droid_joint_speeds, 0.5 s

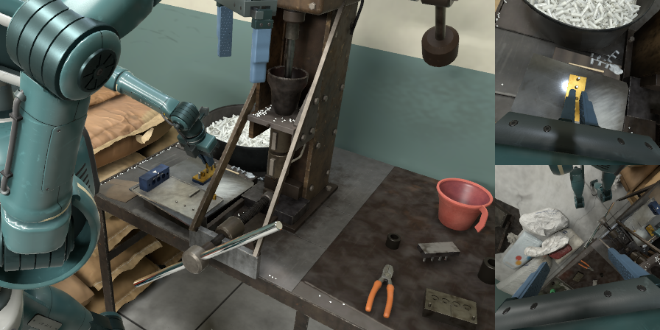R joints 170 20 -141 67 -25 115 -153, 358 -213 596, 0 0 -100, 0 100 0, 110. L joints 93 60 -110 106 -125 70 90, 520 346 103, 42 26 -87, 54 -84 1, 9. Torso joints 318. Base. Camera 87 -818 800, 38 78 -49, 91 -41 6

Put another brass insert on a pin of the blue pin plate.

[0.00, 0.00, 0.00, 0.00, 0.00, 0.00, 0.00, 0.00, -0.02, 0.00, 0.00, -0.01, -0.02, -0.01, 0.03, 1.00, 0.000, 0.000, 0.000, 0.000]
